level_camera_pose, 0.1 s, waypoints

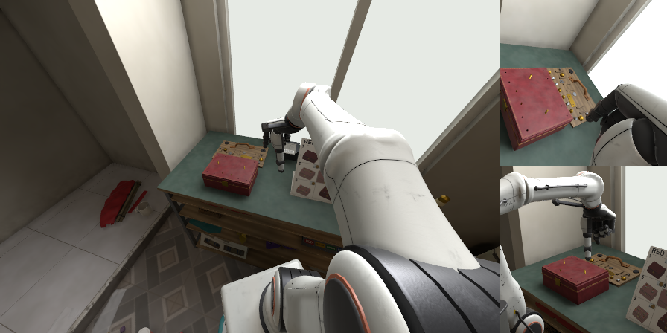R 90 419 529, 0 100 0, -30 0 95, 97, tips 21 -16 175, 22 143 178, 9 62 106, -14 57 94, -30 55 85. Base. Camera 709, 0 67 74, 100 0 0
R522605382500600500470500595097t500500500i500500500m500500500r500500500l500500500 B500500500

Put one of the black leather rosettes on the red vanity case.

Ri500505498m500499500r500501500 B575610349
